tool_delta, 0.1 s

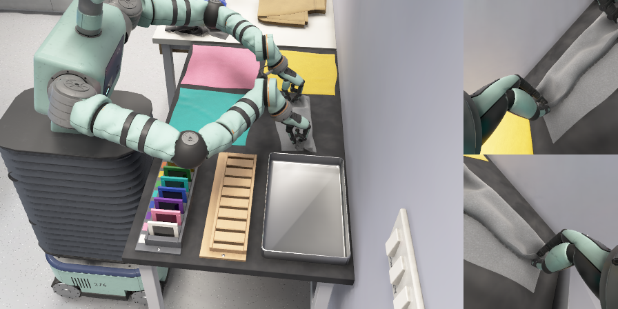R 186 956 1041, -1 100 0, 100 0 -10, 0, tips 13 34 104, 14 46 104, 5 38 53. L 190 955 1237, 0 100 -1, -99 0 10, 0, tips 12 -32 104, 14 -44 104, 5 -38 52. Base. Camera 973, 0 70 72, 100 0 0

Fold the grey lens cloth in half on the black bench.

R500501500t501508497i501492497m500500500 L500500500500500500501t502493497i501505498m500501501
